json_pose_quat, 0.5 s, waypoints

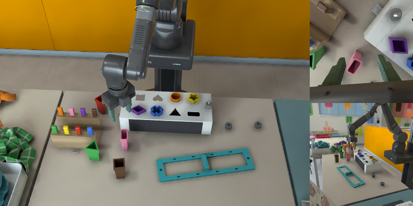R 571 -120 139, 1 0 -100, -73 69 0, 60. Base. Camera 1396 104 1125, -67 -8 -74, -11 99 0
{"arm": {"position": [0.571, -0.120, 0.139], "rotation": [0.003, -0.396, 0.918, 0.000], "gripper": 0.060}, "base": [0.000, 0.000, 0.000]}

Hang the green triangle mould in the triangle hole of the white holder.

{"arm": {"position": [0.681, -0.207, 0.115], "rotation": [-0.002, -0.247, 0.969, 0.001]}}
